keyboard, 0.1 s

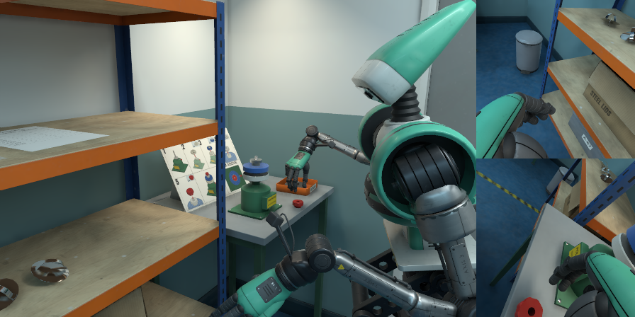R 242 482 1494, 0 100 1, -69 1 -72, 56, tips 15 11 125, 24 82 126, 6 82 126, -10 40 66, -21 39 59. L -7 494 724, -41 71 58, 71 -16 69, 96, tips 15 12 123, 21 -106 124, 4 -106 125, -13 -107 122, -28 -104 102. Base. Camera 569, 0 24 97, 100 0 0

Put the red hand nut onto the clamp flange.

R> f1
